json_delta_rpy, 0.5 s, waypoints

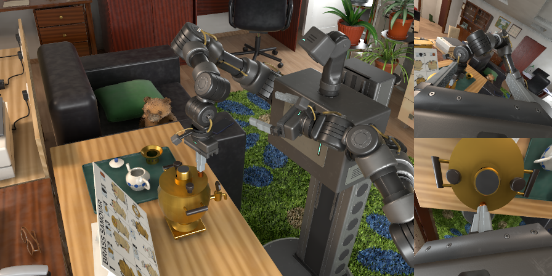R 476 -99 242, 0 0 -100, 16 -99 0, 0. L 362 60 503, 25 -97 -7, -93 -26 28, 110. Base. Camera 1052 829 1094, -45 -70 -56, -84 54 1

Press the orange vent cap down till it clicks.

{"right": {"position": {"x": -0.2, "y": 0.2, "z": -13.7}, "rotation": {"roll": -0.1, "pitch": 0.1, "yaw": 0.0}}, "left": {"position": {"x": 0.0, "y": -0.2, "z": 0.0}}}
